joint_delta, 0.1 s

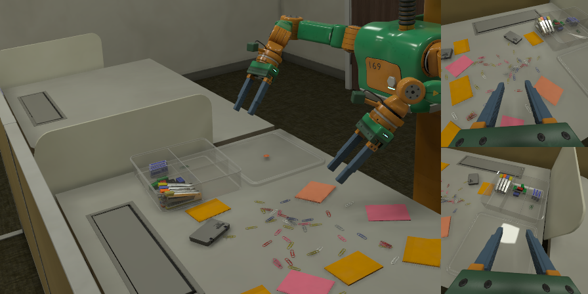R joints 107 67 -97 121 -109 63 49, 459 -189 143, 65 15 -74, 21 -98 -2, 51. L joints 79 77 -74 113 79 -54 -158, 463 231 113, 63 -26 -73, -32 -95 6, 45. Torso joints 658. Camera 1131 1105 668, -38 -84 -40, -89 45 -10

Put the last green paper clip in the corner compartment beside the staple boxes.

done
